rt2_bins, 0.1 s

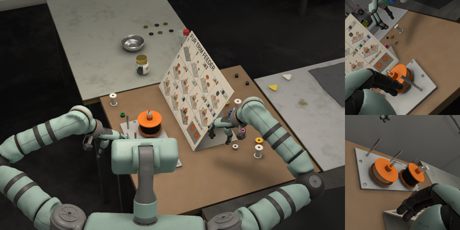R 576 -223 135, 2 3 -100, 49 87 3, 44, tips 12 11 104, 18 67 105, 4 67 106. L 500 140 133, 0 0 -100, -45 89 0, 81, tips 13 11 103, 18 -89 104, 4 -89 106. Base. Camera -699 -111 1428, 73 3 -68, 4 -100 0

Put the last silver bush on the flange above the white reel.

0 137 118 119 127 129 134 116 128 128 128 128 128 128 128 128 128 128 128 128 128 128 128 0 128 128 128 128 128 128 128 128 128 128 128 128
